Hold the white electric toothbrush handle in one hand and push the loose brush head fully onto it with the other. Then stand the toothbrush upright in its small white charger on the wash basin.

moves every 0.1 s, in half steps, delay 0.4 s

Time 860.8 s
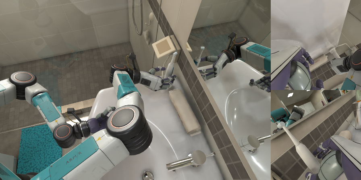C561 R532653359576532557562495421047t515516622i522579623m504579623r487579619l473581607e493605283 L480655317579456542456411488023t516482606i516422605m506464587r491468578l481468570e375655345

R455488494
R443484508e480482524
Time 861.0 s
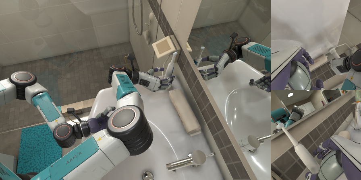C561 R530653358576532557562495421047t515516622i522579623m504579623r487579619l473581607e493604282 L480655317579456542456411488023t516482606i516422605m506464587r491468578l481468570e375655345

R440478518e469472537
R449480517e473480530
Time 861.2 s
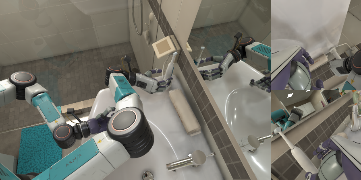C561 R527652355576532557561495421047t515516622i522579623m504579623r487579619l473581607e494603281 L480655316579456542456411488023t516482606i516422605m506464587r491468578l481468570e375655345

R464490510e485492518
R483492504e489492511
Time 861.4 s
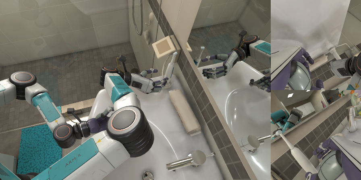C561 R521651355576532557562495421047t515516622i522579623m504579623r487579619l473581607e494602281 L480655317579456542456411488023t516482606i516422605m506464587r491468578l481468570e375655345

R496498500e497496503
hold
